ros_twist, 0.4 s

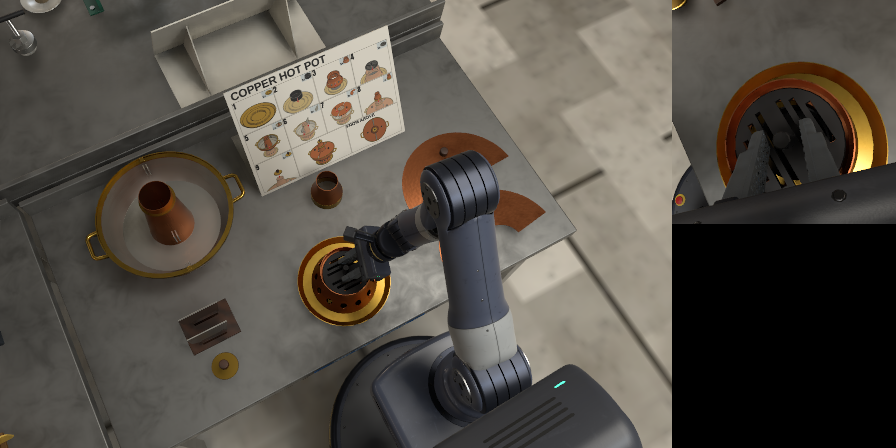R 406 95 847, 15 52 -84, 96 -27 0, 30. Base. Camera 56 339 2195, 32 -19 -93, -45 -89 3

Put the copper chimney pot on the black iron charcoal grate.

twist: {linear: {x: 0.001, y: 0.000, z: 0.006}, angular: {x: 0.00, y: 0.00, z: 0.00}}
gripper: {position: 0.030}
cmd_vel: {linear: {x: 0.000, y: 0.000}, angular: {z: 0.000}}
